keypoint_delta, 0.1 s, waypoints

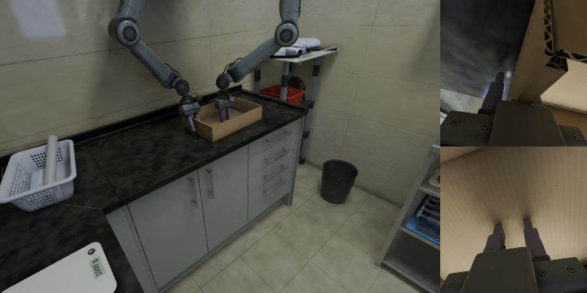R -2 523 1179, 0 100 0, 81 0 59, 33. L -150 506 1044, 26 88 -40, 74 8 66, 31. Base. Camera 1338, -3 51 86, 100 6 0

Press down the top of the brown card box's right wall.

R502508500500500499500500499 L500506502500498493507498499 B500500500
